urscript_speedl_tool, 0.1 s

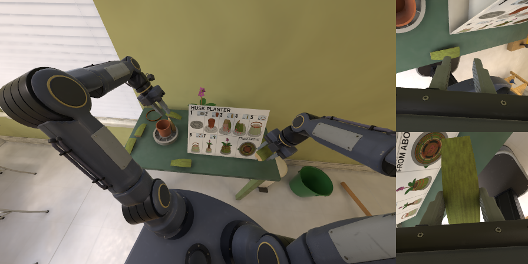R 306 540 291, -21 97 8, 50 18 -84, 48. L -161 448 461, 47 87 -15, 86 -49 -16, 32. Base. Camera 736, 0 80 61, 100 0 0

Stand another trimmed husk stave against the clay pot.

speedl(in_tool([-0.061, -0.112, -0.115, 0.37, -0.10, -1.02]), a=5) # right
rq_move(167) # right
speedl(in_tool([-0.041, 0.042, -0.033, -0.17, -0.08, 0.32]), a=5) # left
rq_move(182) # left
set_base([0.000, 0.000, 0.00])
